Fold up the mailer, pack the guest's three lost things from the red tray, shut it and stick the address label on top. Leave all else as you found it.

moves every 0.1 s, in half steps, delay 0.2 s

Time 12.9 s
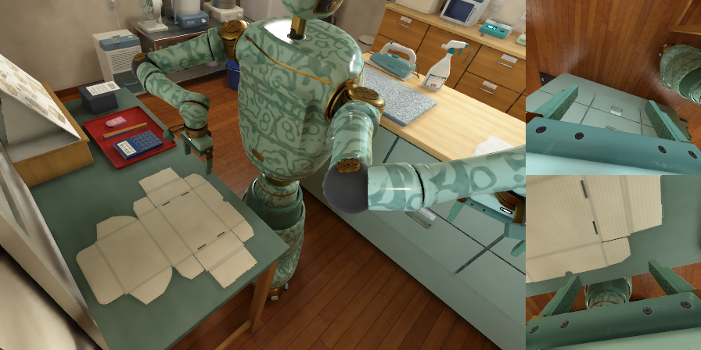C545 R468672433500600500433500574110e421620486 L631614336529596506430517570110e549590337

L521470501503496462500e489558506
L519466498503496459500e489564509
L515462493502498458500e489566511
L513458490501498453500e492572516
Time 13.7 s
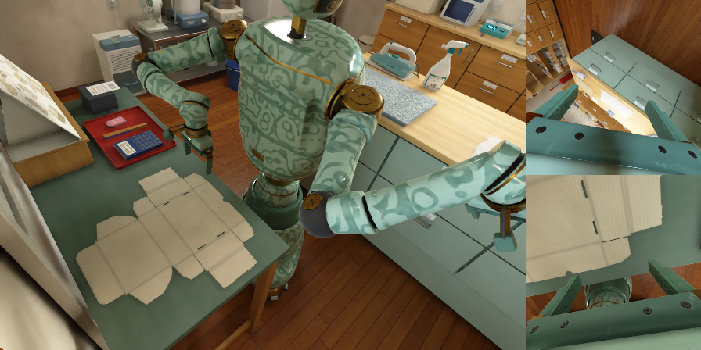C545 R468672433500600500433500574110e421620487 L637601334575565510446551567110e545614341

L477452467495512445500e511588540
L468456462495518445500e517588545
L458462457495522445500e524588553
L446470454495526448500e529586559
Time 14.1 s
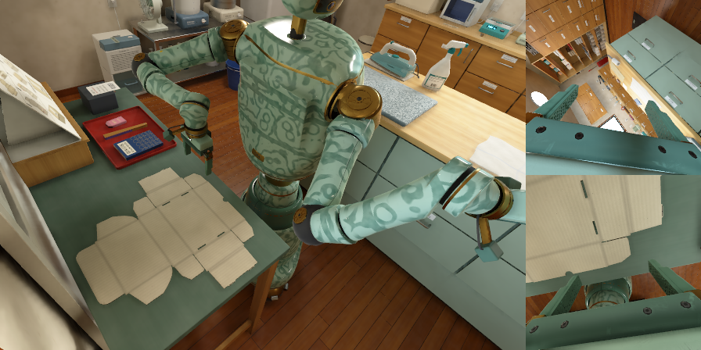C545 R468672433500600500433500574110e421620487 L633590327596527501480571568110e548636351

L435478449493532449500e535582567
L424490448493538449500e543582573
L415504447496542452500e547576580
L406518449498546456500e552568586
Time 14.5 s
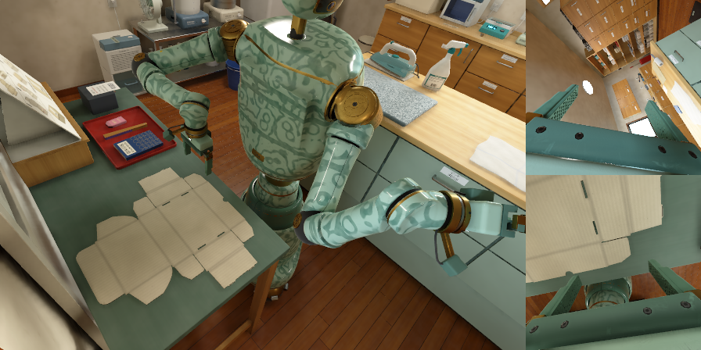C545 R468672433500600500433500574110e421620487 L620584316597488479522574563110e555654364

L397536454500552462500e559562594
L393554462504556466500e565554599
L390572470508560471500e570544605
L387590482510564477500e575532611
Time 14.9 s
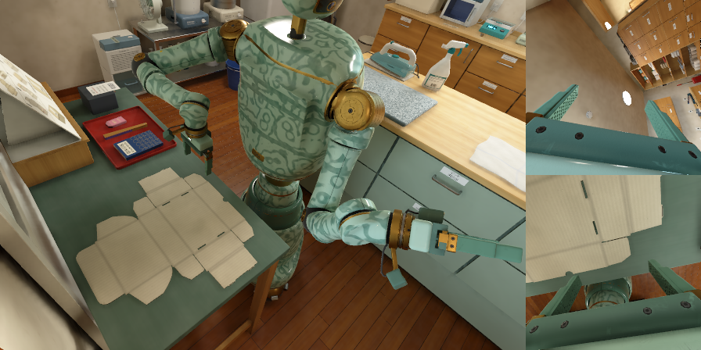C545 R468672433500600500433500574110e421620487 L599590307576461448563562546110e567668384

L391604497515564483500e578520612
L393618513520564490500e580508615
L394626530525566490500e582494614
L377626554530566477500e591480606
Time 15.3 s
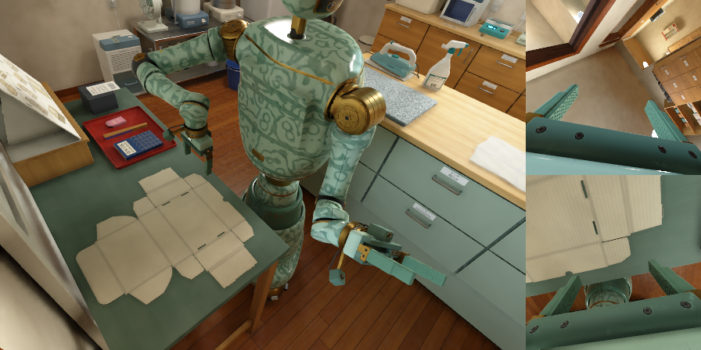C545 R468672433500600500433500574110e421620487 L579607304544457421585550520110e579672401

L332596574519562427500
L307536575484544380500e584476490
L317490565447522361500e559486433
L342466558421506364500e539488403
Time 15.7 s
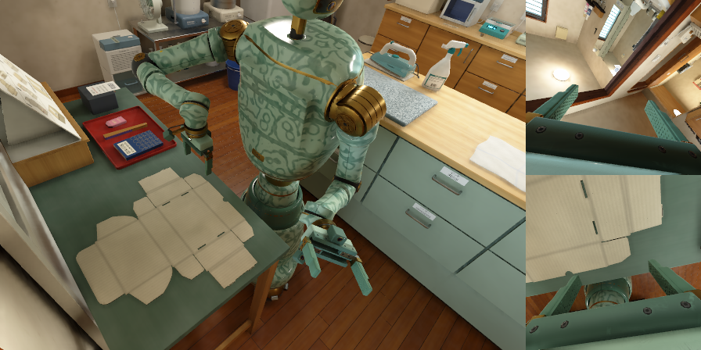C545 R468672433500600500433500574110e421620487 L551632316493469405595526485110e597669422

L363462559401494371500e530486392
L378468565389488381500e525480389
L391482568379482392500e522472389
L406498569372480402500e519464391
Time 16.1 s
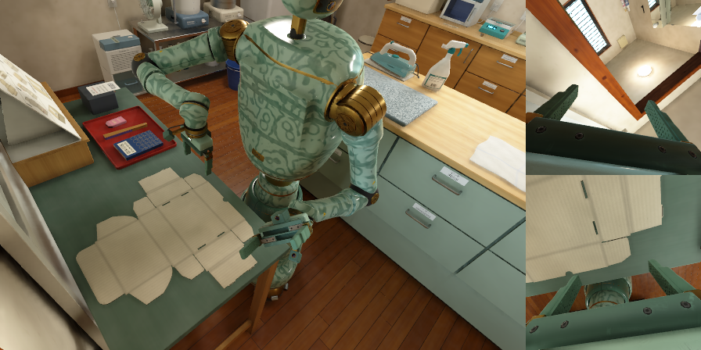C545 R468672433500600500433500574110e421620487 L516628330448456427570429493110e606666406

L419516569363478410500e518456394
L433532563356478417500e516450398
L449548555351480427500e517442402
L460568547342484431500e516434404
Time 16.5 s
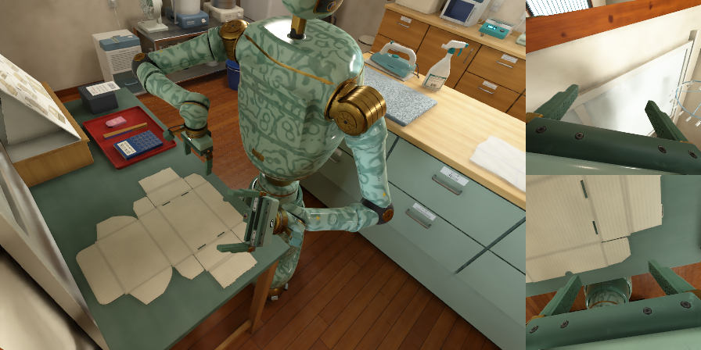C545 R468672433500600500433500574110e421620487 L494629346417455467499442581110e609658380

L472590535334492432500e511422405
L481618518338504427500e506410404
L488622497389512424500
L487600490468506431500
